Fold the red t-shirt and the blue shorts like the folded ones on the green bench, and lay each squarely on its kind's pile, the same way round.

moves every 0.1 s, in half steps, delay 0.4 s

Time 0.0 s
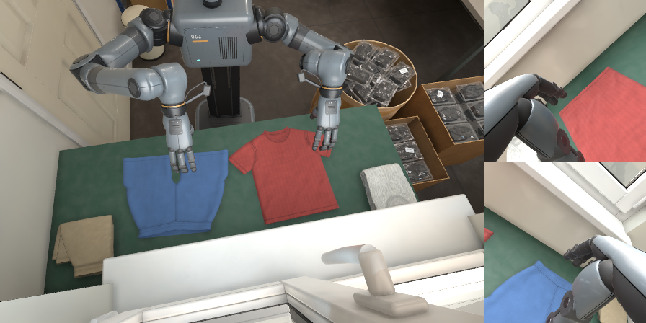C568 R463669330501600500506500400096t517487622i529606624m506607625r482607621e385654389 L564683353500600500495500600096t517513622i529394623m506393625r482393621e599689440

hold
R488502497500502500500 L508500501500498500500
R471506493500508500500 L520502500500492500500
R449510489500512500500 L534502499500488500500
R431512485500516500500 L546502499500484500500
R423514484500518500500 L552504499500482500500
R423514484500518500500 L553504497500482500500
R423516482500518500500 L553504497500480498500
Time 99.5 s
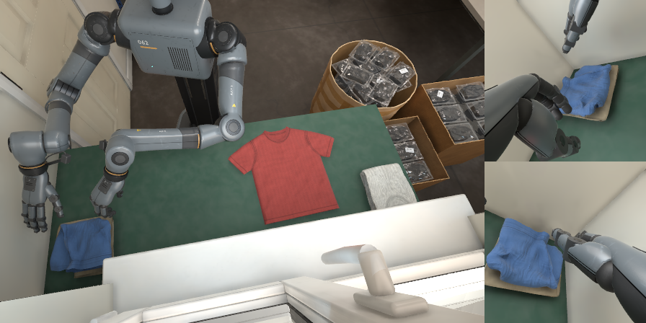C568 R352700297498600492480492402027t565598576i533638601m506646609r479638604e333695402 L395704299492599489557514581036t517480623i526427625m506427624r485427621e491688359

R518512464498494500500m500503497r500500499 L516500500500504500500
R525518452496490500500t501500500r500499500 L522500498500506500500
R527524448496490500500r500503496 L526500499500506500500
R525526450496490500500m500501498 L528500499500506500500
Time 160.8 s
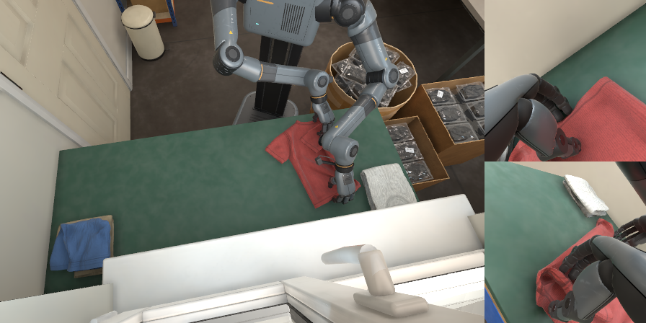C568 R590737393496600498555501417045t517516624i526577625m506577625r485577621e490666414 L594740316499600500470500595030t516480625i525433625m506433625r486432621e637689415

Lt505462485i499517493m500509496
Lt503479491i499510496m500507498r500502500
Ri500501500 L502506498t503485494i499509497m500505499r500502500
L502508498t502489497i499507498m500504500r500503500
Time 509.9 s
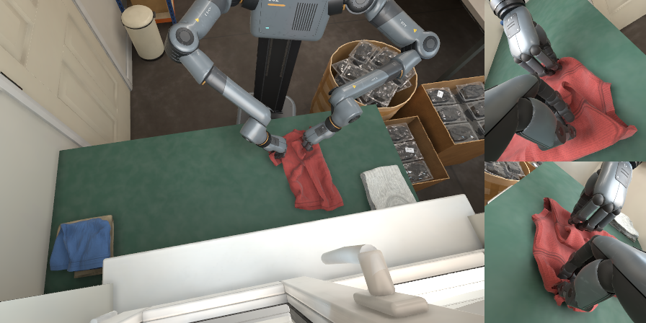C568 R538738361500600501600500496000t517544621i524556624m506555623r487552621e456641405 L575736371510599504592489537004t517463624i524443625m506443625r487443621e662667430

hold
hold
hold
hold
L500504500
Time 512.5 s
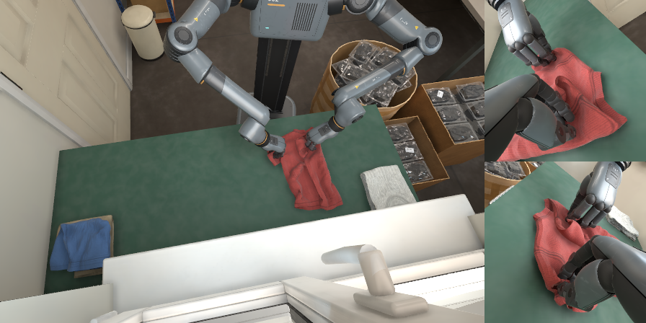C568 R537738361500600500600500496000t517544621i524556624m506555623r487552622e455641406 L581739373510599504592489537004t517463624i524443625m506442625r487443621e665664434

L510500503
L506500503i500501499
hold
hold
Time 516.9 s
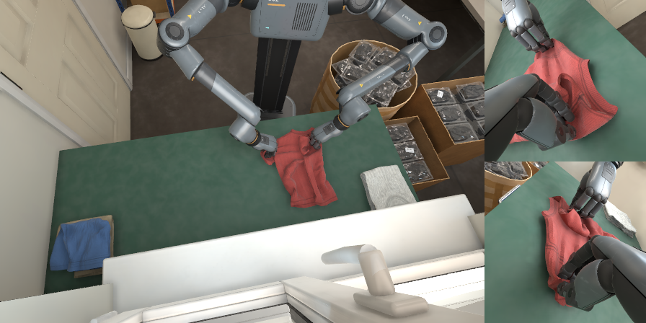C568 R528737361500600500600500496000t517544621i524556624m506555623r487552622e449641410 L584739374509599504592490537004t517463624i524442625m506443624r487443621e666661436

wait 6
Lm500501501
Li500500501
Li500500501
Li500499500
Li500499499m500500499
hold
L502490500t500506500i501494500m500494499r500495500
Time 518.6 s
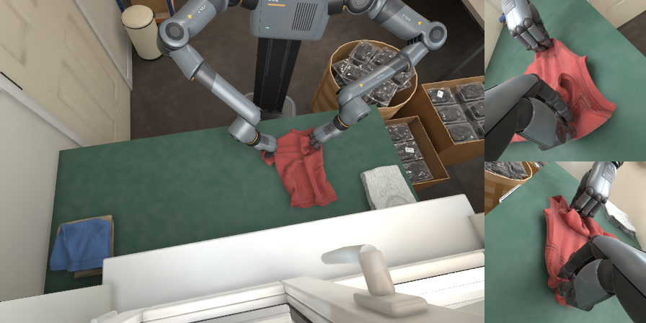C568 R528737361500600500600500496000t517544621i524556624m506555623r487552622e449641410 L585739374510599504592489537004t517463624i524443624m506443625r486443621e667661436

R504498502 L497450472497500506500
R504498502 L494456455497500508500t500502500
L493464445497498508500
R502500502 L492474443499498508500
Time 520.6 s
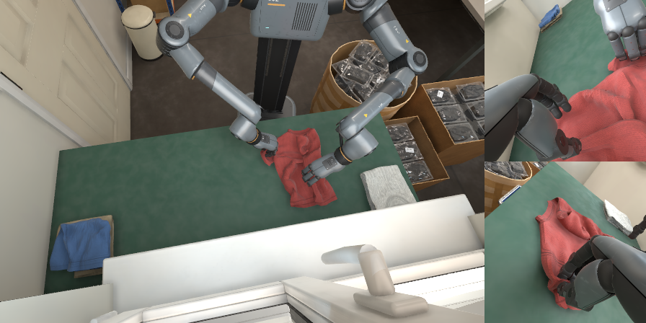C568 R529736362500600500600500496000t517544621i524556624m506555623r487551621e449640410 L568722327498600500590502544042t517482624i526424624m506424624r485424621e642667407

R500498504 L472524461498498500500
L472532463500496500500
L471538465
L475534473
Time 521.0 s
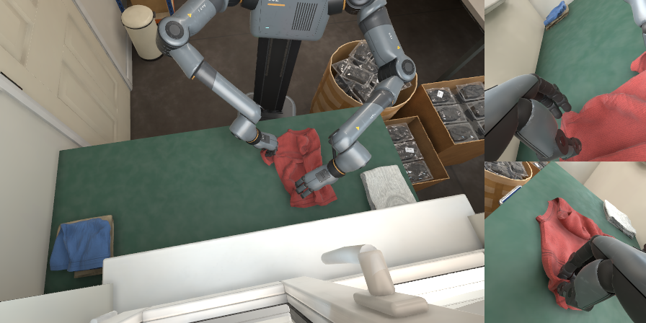C568 R529736362500600500600500496000t517544621i524556624m506555623r487551621e449639410 L562724317497600499589503545042t517482624i526424624m506424624r485424621e631668401

R500500502 L482526482
L491514489
hold
L500500500
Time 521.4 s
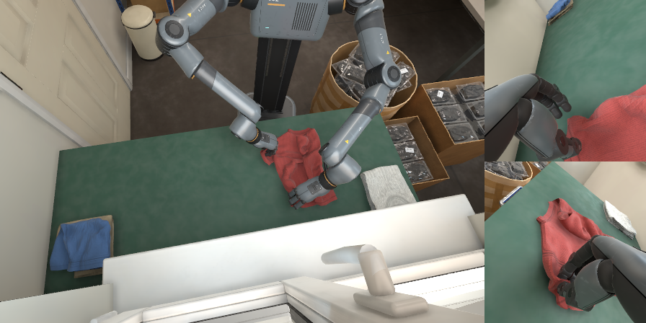C568 R529736363500600500600500496000t517544621i524556624m506555623r487551621e449639410 L556732309497600500588503547042t517482624i526424624m506424624r485424621e618669396

hold
Lt500498500m500501500r500501500
L500502500m500501500r500503500
L498506502t501490499i500505500m500502500
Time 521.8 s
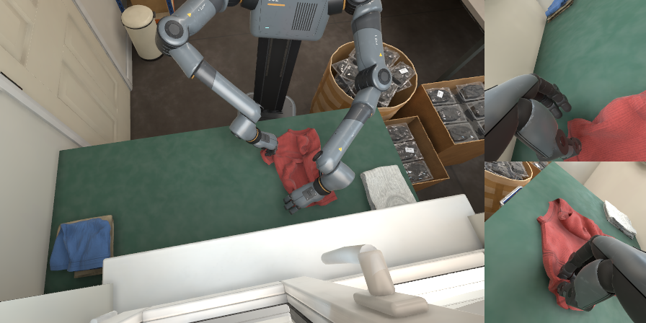C568 R529736363500600500600500496000t517544621i524556624m506555623r487551621e449639410 L554734307497600499588503547042t517482624i526424624m506424624r485424621e615670396

L496512504500502500500t500498500i500503500m500502500
L494514503500504498500t500493499i500503500m500502500
L494512503500504498500t499503500i500500501
L496510502500504500500
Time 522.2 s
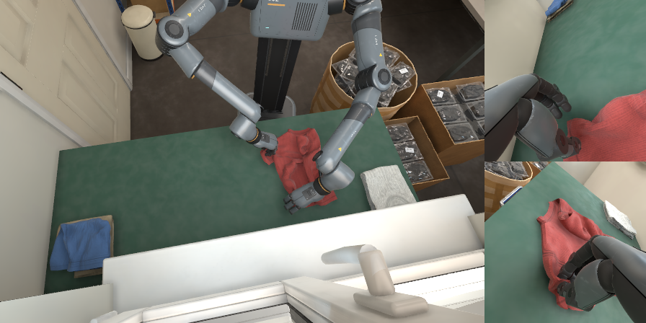C568 R529736363500600500600500496000t517544621i524556624m506555623r487551621e449639410 L554735307497600499588503547038t517479624i526425624m506425624r485426621e614670396

L498506502500502500500
Li500500499
hold
hold
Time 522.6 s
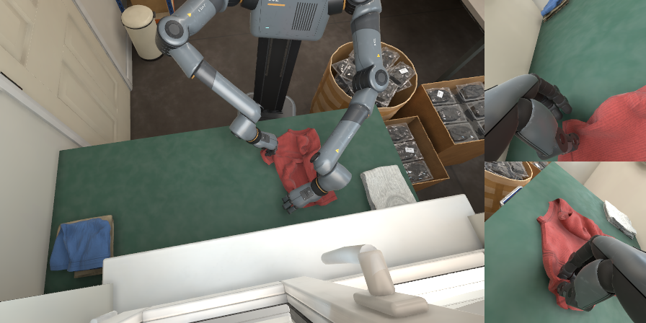C568 R529736363500600500600500496000t517544621i524556624m506555623r487551621e449639410 L553738308498600499590502544034t517477623i526427625m506427624r485427621e612671395

hold
L500506500
L500512500
L500514502
L500512502
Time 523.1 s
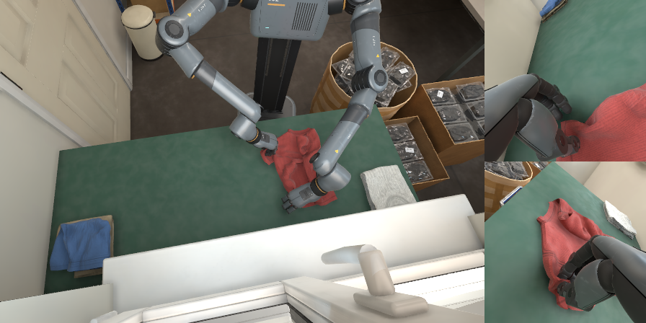C568 R529736363500600500600500496000t517544621i524556624m506555623r487551621e449639410 L552738308498600499590502544035t516479623i526427624m506427624r485427621e612671395

L500512502
hold
L500510500
Lt502501501
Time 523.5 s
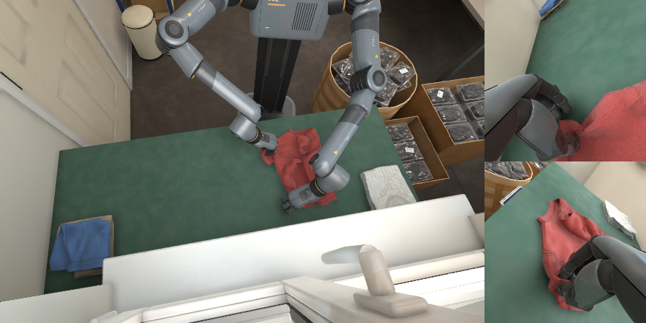C568 R529736363500600500600500496000t517544621i524556624m506555623r487551621e449639410 L552740308498600499590502544036t516479623i526427624m506427624r485427621e611671396

hold
hold
L502510502t501497500i500503500m500503500r500504500
L500510502t500491500i499508500m500509500r501509500
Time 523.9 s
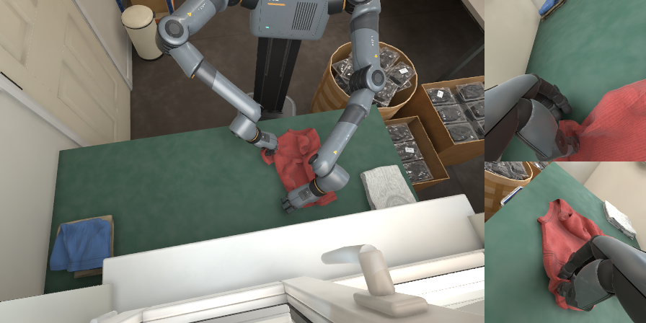C568 R529736363500600499600500496000t517544621i524556624m506555623r487551621e449639410 L552740308499600499590502544036t516480623i526427624m506427624r485427621e610671395

Lt500497499i500501500m500501500r500505500
L496510500t502481496i499507499m500503499r500504500
Lt504467489i499514495m500507497r500503500
L494508499t505461485i498519494m500511497
L494506499t503472488i499514495r500503500
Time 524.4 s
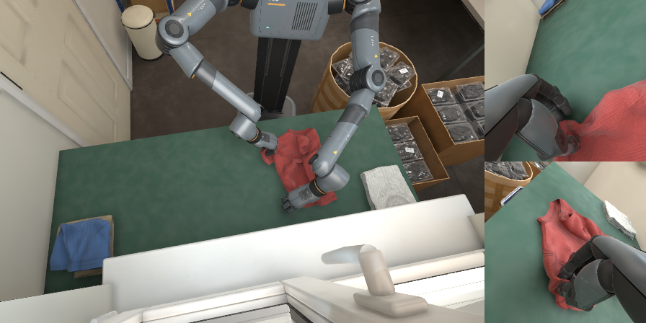C568 R529736363500600499600500496000t517544621i524556624m506555623r487551621e449639410 L552740308499600499590501544029t516478624i525432624m506432624r486433621e610671395

L498502500i499512496m500506498r500503500
L498504500m500505498r500503500
L498506500t502483492i499513496m500505499r500504500
Lt502485494i499512497
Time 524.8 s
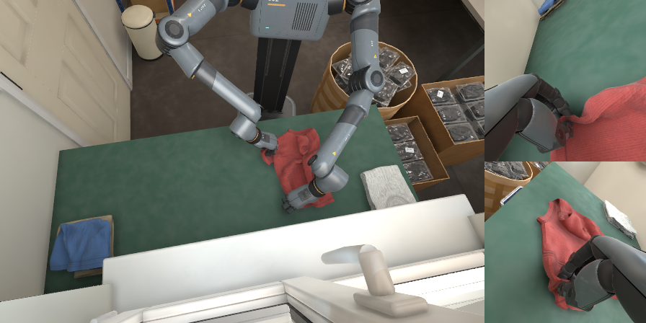C568 R529736363500600500600500496000t517544621i524556624m506555623r487551621e449639410 L551741308499600499590502544000t518456618i525441622m506439622r486436621e609671395

Lt501489496i499509498m500503500r500503500
Lt501492497i499507498r500503500
L500508500t500496499i500505499m500502500
Lt500500501i500503500m500501501r500502500
Lt500496499i500504499m500501500
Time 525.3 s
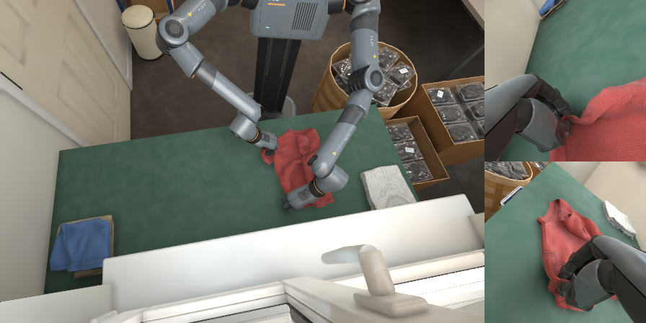C568 R529736363500600499600500496000t517544621i524556624m506555623r487551621e449639410 L551741308498600499590502544000t518457620i525441623m506441623r486441621e609671395

Lt502484493i499511496m500505498
Lt504474486i499516493m500508496r500501500
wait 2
Li499517493m500508497r500501500
Lt503474487
hold
Lt504474486i499518492m500508496r500501500
Lt504473486i498519492m500509496
L500508500r500501500
R500500498 L500502500
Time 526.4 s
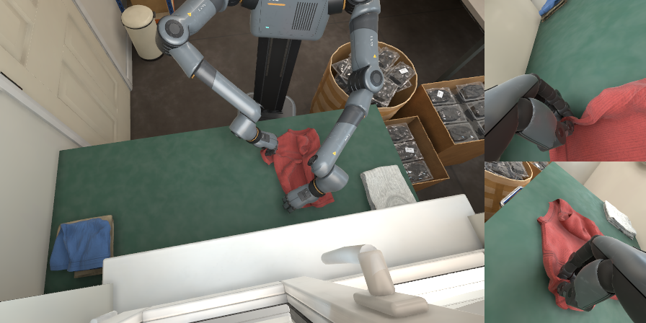C568 R529736363500600499600500496000t517544621i524556624m506555623r487551621e449639410 L551740308498600499590503544000t518456621i525442624m506443623r487446621e609671395

R502498500 L498496500498498498500r500501500
R504494502 L498488498m500509496
R504490504 L500480496498498498500t504473485i498521491r500501500
R504488504 L500478496496496496500
R504488504500500498500 L500480496
R504488504 L501480492498498498500m500509496
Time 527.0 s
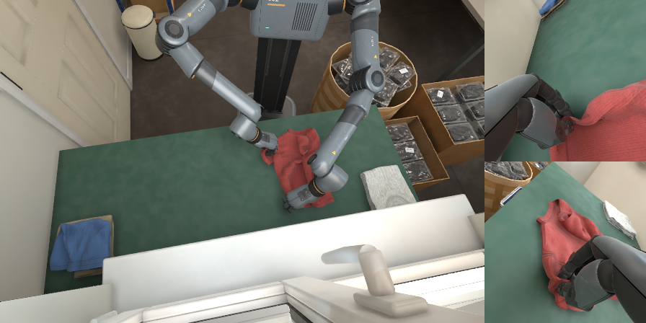C568 R529736363500600500600500496000t517544621i524556624m506555623r487551621e449639410 L551739307499600498589502545000t518455621i525441624m506444623r487447621e610671395

R504488504502502500500 L501480490498496500500
R503486506 L501482490496496500500r500501500
R503484508500502500500 L501482490
R503482506 L501484488498498500500
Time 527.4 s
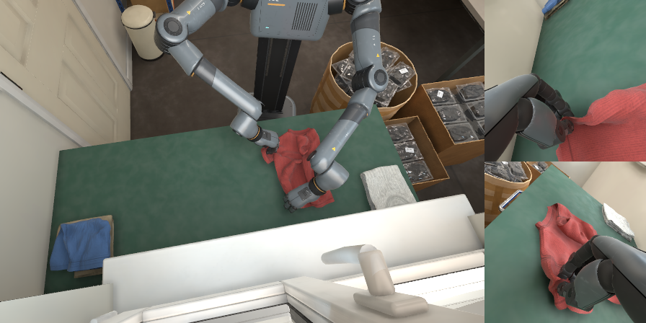C568 R530733364501600500600499496000t517544621i524556624m506555623r487551621e448637410 L551735306501600496588501547000t518456621i525441624m506444624r487447621e612670395

R503482506500502500500 L501486488498498500500
R502488504500504500500e502480500 L503490490498498500500
R500492504 L503492492498498500500
R502494502
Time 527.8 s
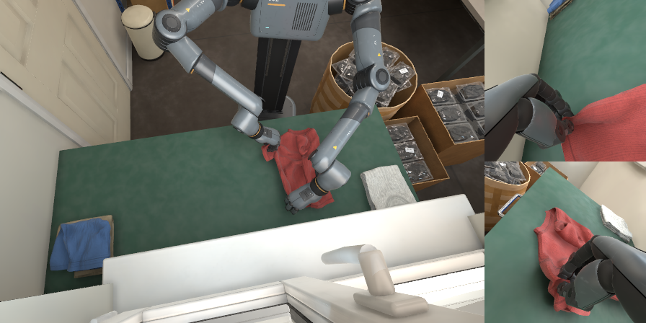C568 R531730366500600500600500495000t517544621i524556624m506555623r487551621e447635411 L552731304501600494587502549000t518456621i525442624m506444624r487448621e612668394

hold
R500500500
hold
hold
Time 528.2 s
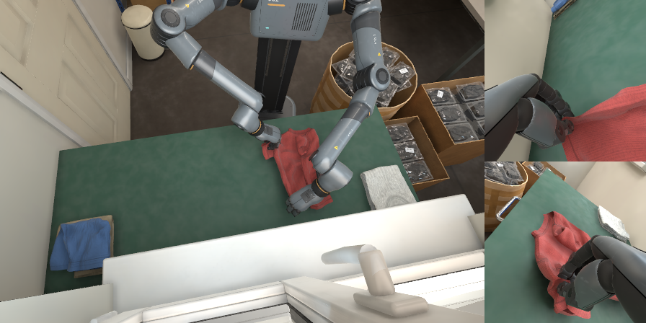C568 R531727366500600500600500493000t517544621i524556624m506555623r487551621e447632411 L552729302501600493587502550000t518456621i525442624m506444624r487448621e612668394

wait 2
R506488503 L504490500498498500500
R512476503500502500500 L510478503
R520464506500504500500 L516466506498498500500
R523458508500504500500 L517460508496496500500
R525454507500504502500 L520458506496496500500
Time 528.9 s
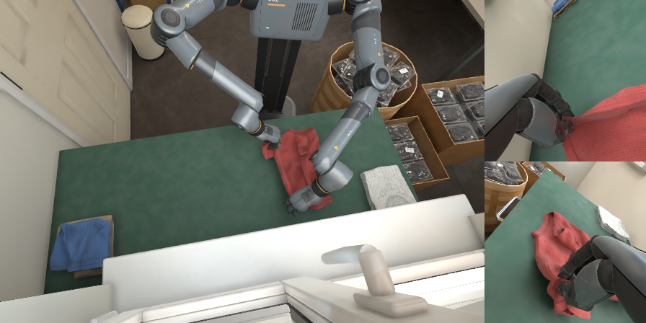C568 R532727366500600500600500493000t517544621i524556624m506555623r487551621e448631411 L552729302502600493587502550000t518456621i525442624m506444624r487448621e613668394

R525454507500504502500 L521458506496496500500
R527456509500504500500e512466499 L521460506496496500500
R527456507500506500500e514464499 L521462506496496500500
R529456507500504500500e514466499 L523460506496496500500
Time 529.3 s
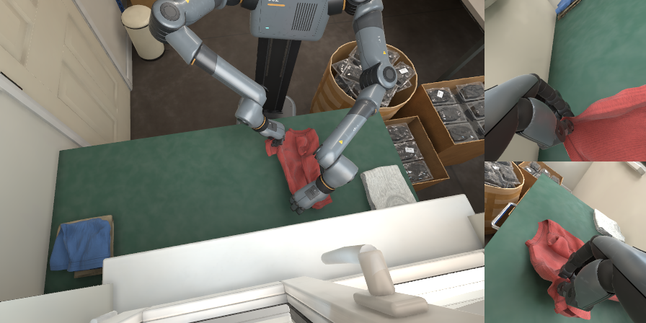C568 R536719368500600500600500491000t517544621i524556624m506555623r487551621e449625411 L555722303502600491585503552000t518456621i525442624m506444624r487448621e620666395

R529458507500504500500 L525458507496496502500
R529458509500504500500 L525460507496496502500
R529458507500504500500 L525462507496498500500e529484507
R531458507498504500500 L525464507496498500500e529480507
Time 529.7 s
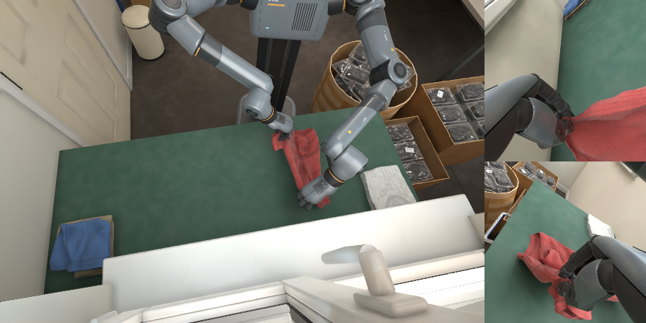C568 R542709369500600500599500487000t517544621i524556624m506555623r487551621e452618411 L560713304503599487584504554000t518456621i525442624m506444624r487448621e628664397

R533460507498504500500 L527464507
R533460507498504500500m500491496 L529464507498498500500
R535460508e522472500 L532464505496496500500
R535460508498504498500 L531464507496496500500
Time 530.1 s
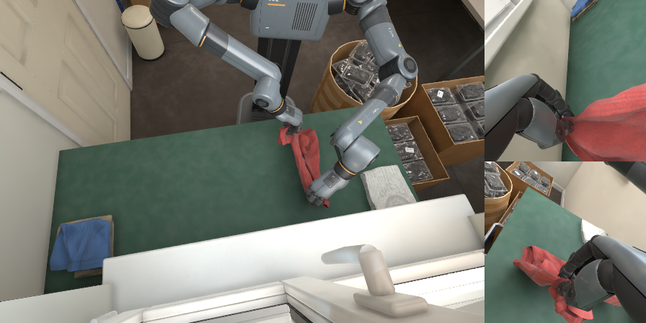C568 R549700371500600500599500484000t517544621i524556624m506555623r487551621e455611411 L566704305503599484582507556000t518456621i525442624m506444624r487448621e635661400

R536460506 L531464507496498500500
R535462508500504500500 L529462507496498500500
R535462508498504500500 L529464507496498500500
R534460505498504500500 L531464507496498500500
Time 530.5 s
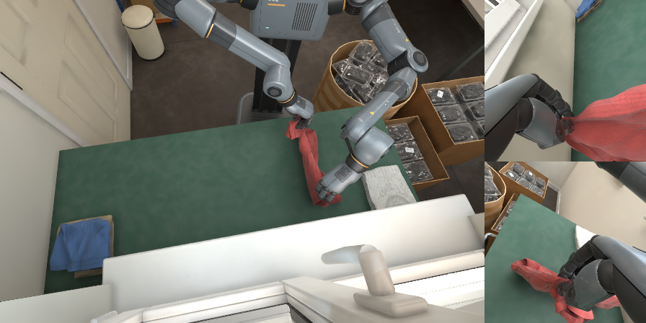C568 R556691373500600499598500482000t517544621i524556624m506555624r487551621e459605411 L572696307503598482581508558000t518456621i525442624m506444624r487448621e641658403

R534458505498504500500e524474504 L531464507498498500500
R534458505498504500500e526474505 L532462505498498500500
R533460507498504500500e522478504 L529462507496498500500
R531460507498504498500e520480504 L527462507496496500500
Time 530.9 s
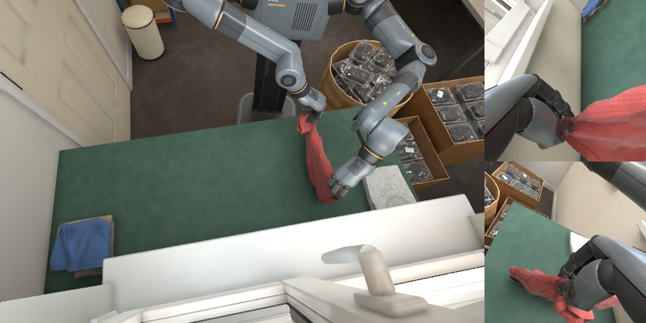C568 R564683374500600498598499479000t517544621i524556624m506554624r487551621e464601412 L579688308504598478580510559000t518456621i525442624m506444624r487448621e647655406

R532458505496504498500e520478506 L527462507494496499500
R531458507496504500500e521478508 L527460507494496499500
R531458507496504500500e521478508 L527460507494496501500
R532458505496504498500e519480508 L527460507494496501500
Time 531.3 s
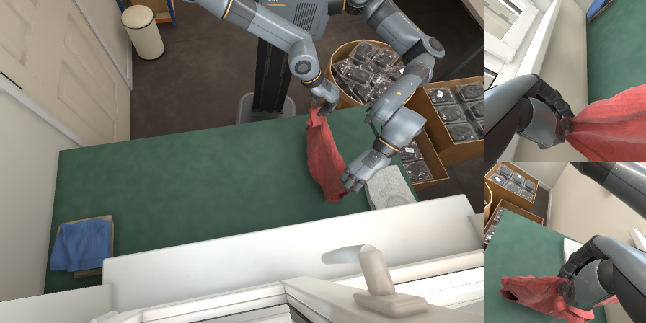C568 R571674376500600496597499476000t517544621i524556624m506554624r487551621e469595413 L586680309504597476579511560000t518456621i525442624m506444624r487448621e651652409

R532458505e521480508 L527460507494498499500
R529458507496504500500e521482508 L525460507494498499500
R529456507496504500500e519482510 L526458505494496499500
R529456507496504500500 L525458507494496499500
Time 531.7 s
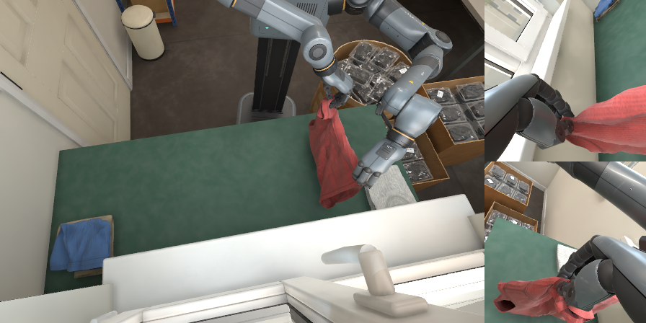C568 R578664377501600494596497473000t517544621i524556624m506554624r487551621e474591414 L592671311505596471577515562000t518456621i525442624m506444624r487448621e655648413

R532456505496504498500 L525458507494496499500
R530458505496504498500 L527460507494496499500
R529456507496502500500 L525460507494496501500
R527456507496504500500 L524458504494498501500
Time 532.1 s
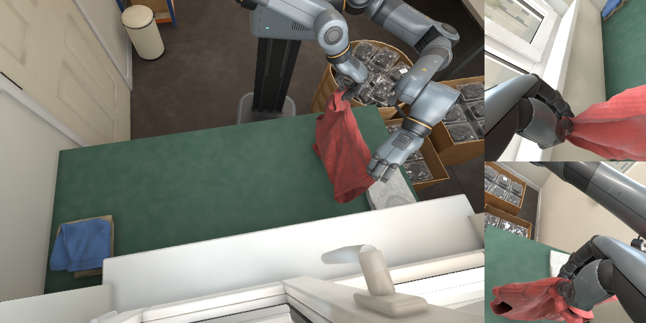C568 R585655378501600491595496470000t517544621i524556624m506554624r487551621e478587416 L598662312506594467576517563000t518456621i525442624m506444624r487448621e658645416

R528458505496504498500e523482512 L524460504494498499500
R522468504 L520468506496498500500
R514478503498502500500 L514476503498498500500
R506488501 L506488501498498500500
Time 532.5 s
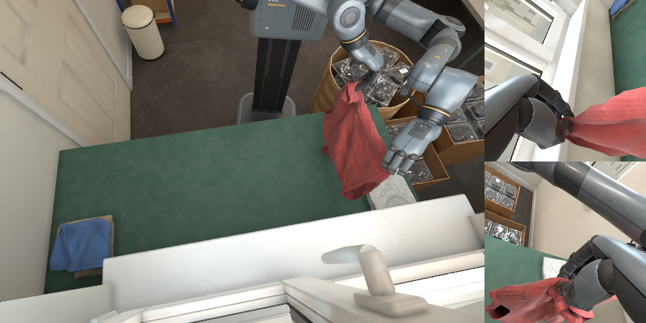C568 R592646379502599489595495468000t517544621i524556624m506554624r487551621e483584418 L604653313506593463574521564000t518456621i525442624m506444624r487448621e661641419

hold
hold
hold
hold
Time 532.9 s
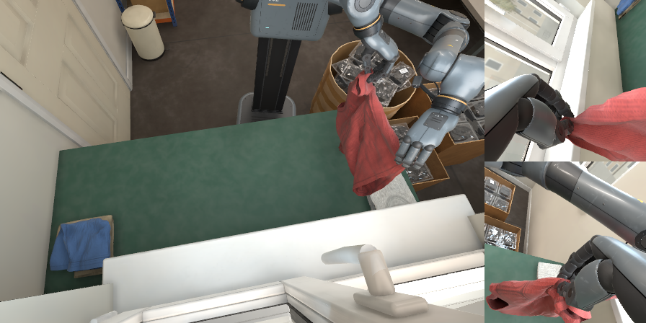C568 R596639380502599487594493466000t517544621i524556624m506554624r487551621e486582419 L608647314507591460573522565000t518456621i525442624m506444624r487448621e662639421

hold
hold
hold
hold
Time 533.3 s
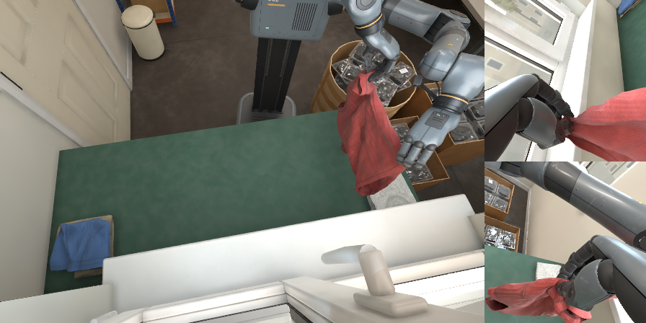C568 R596639380502599487594493466000t517544621i524556624m506554624r487551621e486582419 L608647313507591460573523565000t518456621i525442624m506444624r487448621e662639421

hold
hold
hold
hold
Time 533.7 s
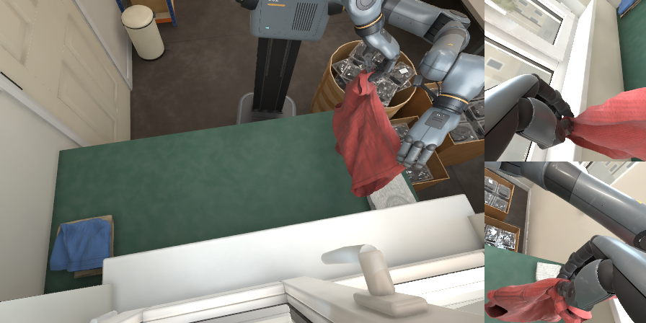C568 R596639380502599487594493466000t517544621i524556624m506554624r487551621e486582419 L608647313507591460573522565000t518456621i525442624m506444624r487448621e662639421

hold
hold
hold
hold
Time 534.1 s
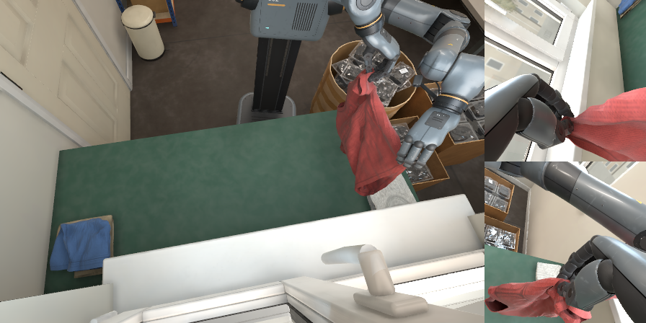C568 R596639380502599487594493466000t517544621i524556624m506554624r487551621e486582419 L608647313507591460573523565000t518456621i525442624m506444624r487448621e662639421

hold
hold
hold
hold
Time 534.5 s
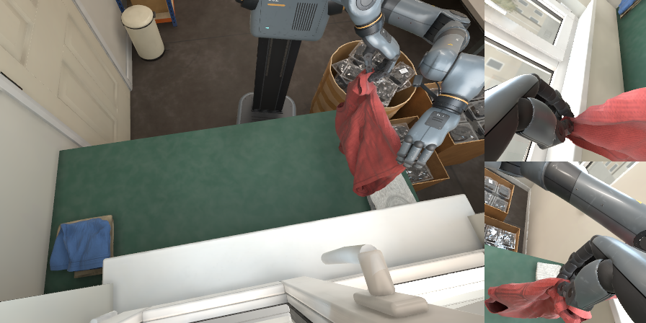C568 R596639380502599487594493466000t517544621i524556624m506554624r487551621e486582419 L608647313507591460573523565000t518456621i525442624m506444624r487448621e662639421

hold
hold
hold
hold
